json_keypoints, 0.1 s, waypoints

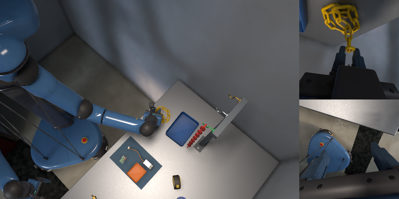R 449 36 108, 7 14 -99, 86 -52 -1, 94. L 181 696 91, -56 39 -73, -53 -85 -5, 19. Base. Camera 586 552 1424, -34 9 -94, 25 97 0
{"right": {"points": [440.9, 19.2, 226.6, 400.6, 65.2, 108.7, 498.1, 6.2, 107.4]}, "left": {"points": [247.7, 649.2, 179.1, 170.2, 679.6, 90.5, 191.1, 712.9, 92.4]}, "base": [0.0, 0.0, 0.000]}

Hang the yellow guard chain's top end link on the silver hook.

{"right": {"points": [440.7, 18.8, 227.0, 400.4, 65.0, 109.1, 497.9, 6.0, 107.8]}, "left": {"points": [246.0, 636.8, 287.2, 187.8, 696.0, 199.9, 197.3, 712.6, 207.3]}, "base": [-0.5, -0.1, 0.000]}
